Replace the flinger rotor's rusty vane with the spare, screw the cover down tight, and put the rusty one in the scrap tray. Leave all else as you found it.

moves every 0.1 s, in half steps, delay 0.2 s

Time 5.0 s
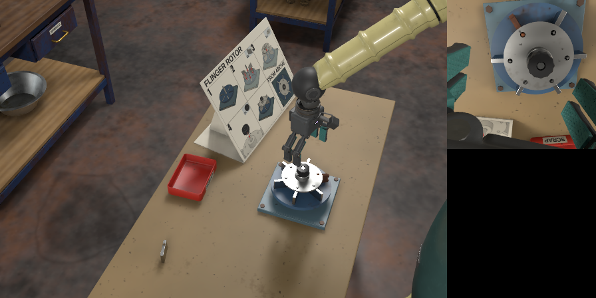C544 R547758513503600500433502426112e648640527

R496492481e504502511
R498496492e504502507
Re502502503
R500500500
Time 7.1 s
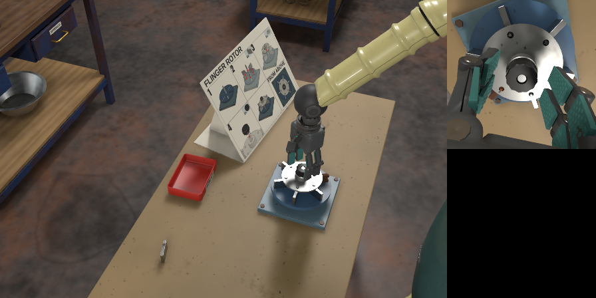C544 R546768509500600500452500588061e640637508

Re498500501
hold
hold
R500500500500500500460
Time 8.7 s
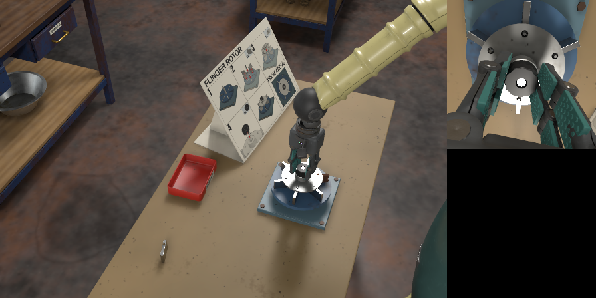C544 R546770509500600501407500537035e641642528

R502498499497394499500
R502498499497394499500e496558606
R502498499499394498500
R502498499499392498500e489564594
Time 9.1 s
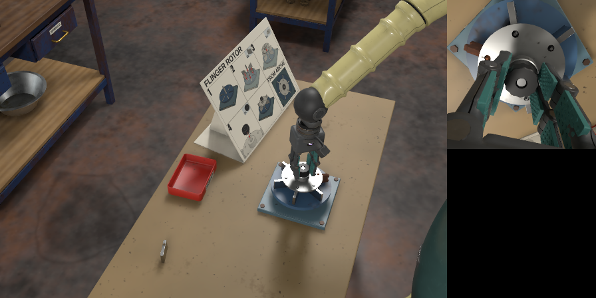C544 R546770509499600501409500459035e641652551

R502498499499392498500
R502498499498394497500e486562577
R502498499499394498500
R502498499499394498500e485560562
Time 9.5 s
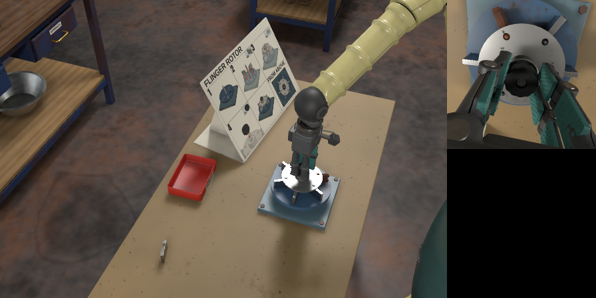C544 R546770509499600500467500406035e639665569

R502496499499394498500
R500496500499394498500e484556548
R500496500499394498500
R500496500499396498500e485552538
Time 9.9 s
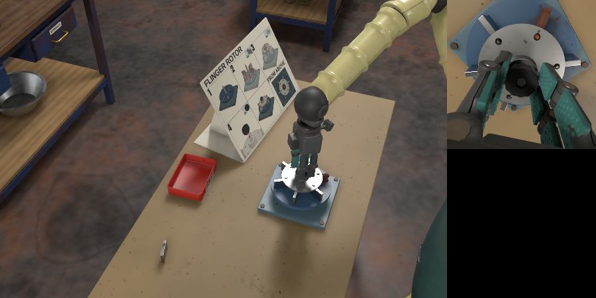C544 R546770509499600500545500411035e636677581

R500496500500396500500
R501496502500394500500e487548533
R501496502500394500500
R501496502500394500500e487544526
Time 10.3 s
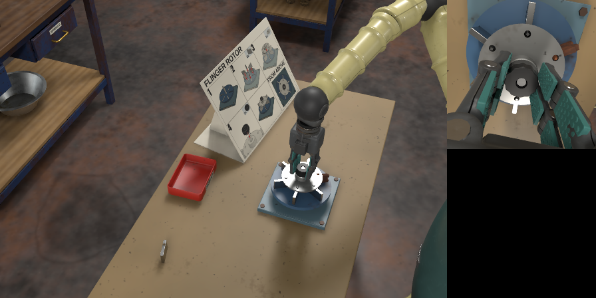C544 R546770509500600500595500470035e633688589

R500496500500394500500
R500496500500394500500e487542521
R501496502500394500500
R501494502500394500500e489536518
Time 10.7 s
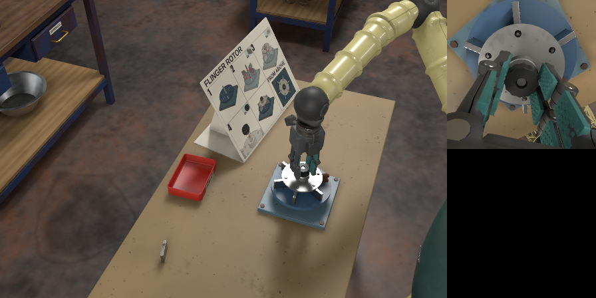C544 R546770509500600500588500547035e630697594

R501494502500394500500
R501494502500394500500e489534513
R501494502500394500500
R501494502500394500500e488534511
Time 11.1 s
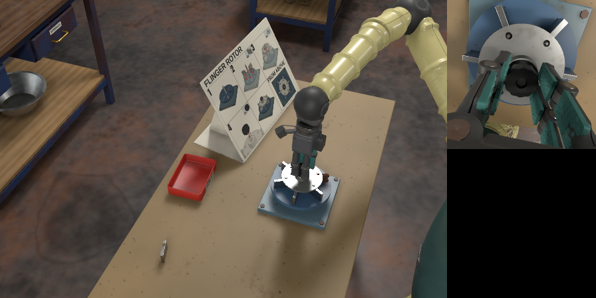C544 R546770509500600500527500596035e628705597

R501494502500394500500
R501494502500400500500e489528509
R501494502500438500500
R501494502500478500500
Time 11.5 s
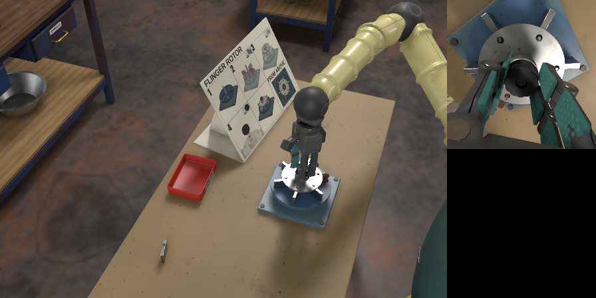C544 R546770509500600500451500587035e625712600

hold
hold
R501494502500502500515
hold
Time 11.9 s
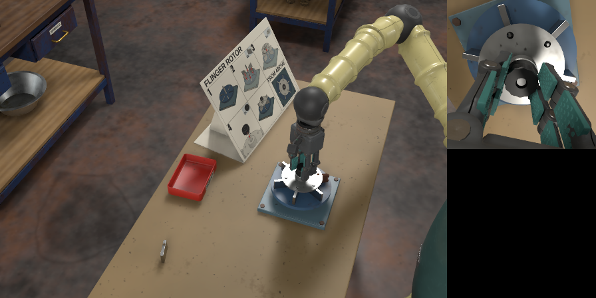C544 R546770509500600500443500582035e625712600

hold
hold
R500502496500506500500
R501500497500544500500
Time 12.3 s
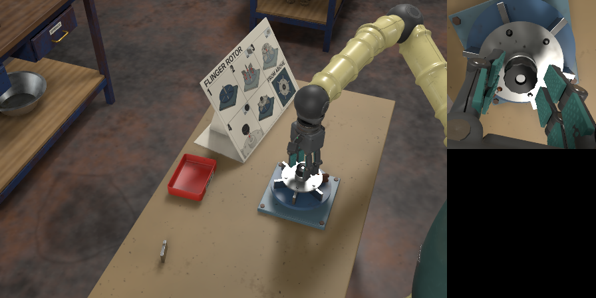C544 R546769509500600500443500582050e625712600

R499500498500584500500e507478492
R499498498502604499500
R500500500500606500500e511468487
R502498499500606500500
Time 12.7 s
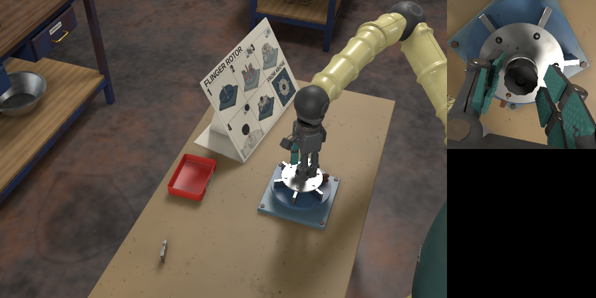C544 R546769509500600500492500600050e626708598

R502500499500606500500e511468487
R499500498500606500500
R499500498500606500500e512466484
R500498500502606499500
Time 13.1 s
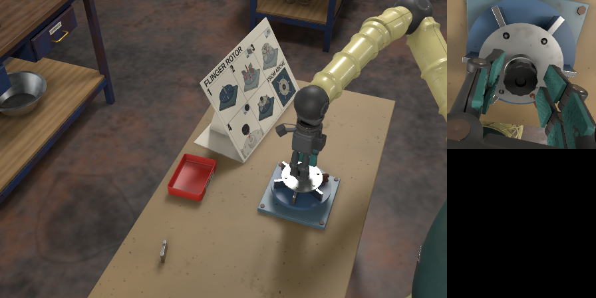C544 R546770509500600499566500575050e629700595

R500498500502606499500e511462480
R500498500501606502500
R502500499501606502500e513462479
R501500497500606500500
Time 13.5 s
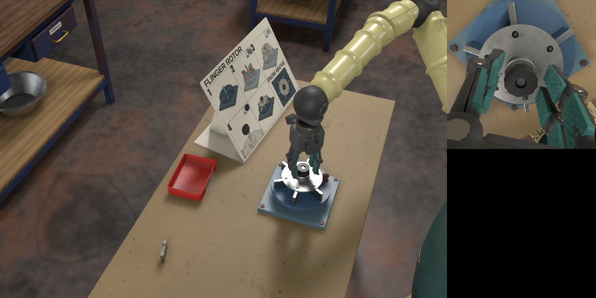C544 R546770509500600500600500504050e632692591

R499500498500606500500
R500498500500606500500e514454469
R502498499500604500500
R500500500500604500500e512454461
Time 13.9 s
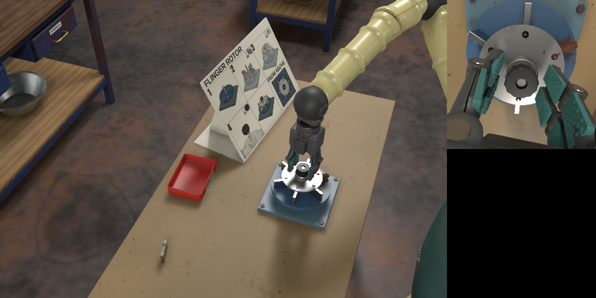C544 R546770509500600500572500431050e635682585

R499500498502606499500
R499500498502606499500e512448452
R501498497500606500500
R502500499500606500500e512446445
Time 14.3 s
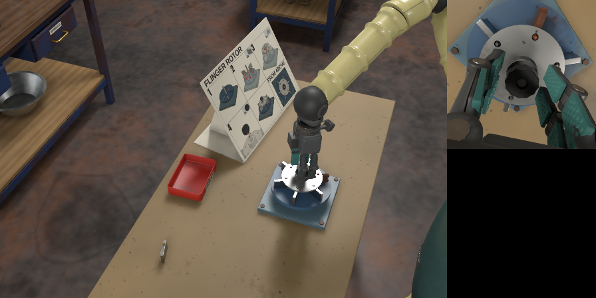C544 R546770509500600500501500400050e637671575

R500498500500606500500
R500500500502606499500e511444430
R500500500502606499500
R501498497500604500500e510444416
